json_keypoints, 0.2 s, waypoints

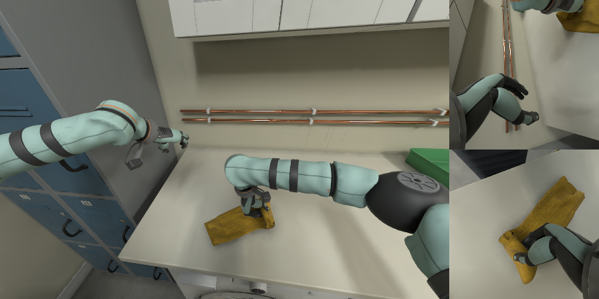R 487 -7 43, 36 -72 -60, -27 53 -80, 7, tips 13 30 105, 17 51 106, 3 50 105. L 524 297 225, 47 34 -81, -67 74 -8, 39, tips 12 -13 105, 18 -65 105, 3 -65 106. Base. Head 15 24. Camera 168 25 480, 81 23 -54, 25 -97 -4
{"right": {"points": [443.5, 79.3, 115.0, 490.5, -13.9, 54.3, 483.2, 0.7, 32.3], "thumb": [13.2, 30.3, 104.9], "index": [17.3, 50.5, 105.6], "middle": [3.5, 50.1, 104.7]}, "left": {"points": [467.2, 256.2, 322.5, 503.7, 319.2, 222.6, 543.3, 275.7, 227.1], "thumb": [12.4, -13.4, 104.6], "index": [17.6, -65.0, 105.2], "middle": [3.2, -65.0, 105.5]}, "base": [0.0, 0.0, 0.000], "head": [0.260, 0.419]}

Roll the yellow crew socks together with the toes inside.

{"right": {"points": [438.1, 85.8, 103.1, 487.2, -9.9, 48.8, 482.4, -0.5, 31.8], "thumb": [13.3, 33.6, 103.9], "index": [17.3, 49.5, 104.6], "middle": [3.5, 49.6, 104.0]}, "left": {"points": [467.2, 256.0, 322.5, 503.7, 319.0, 222.6, 543.4, 275.3, 227.2], "thumb": [12.5, -13.2, 104.6], "index": [17.6, -64.4, 105.2], "middle": [3.3, -65.1, 105.5]}, "base": [-0.1, 0.0, 0.000], "head": [0.260, 0.421]}
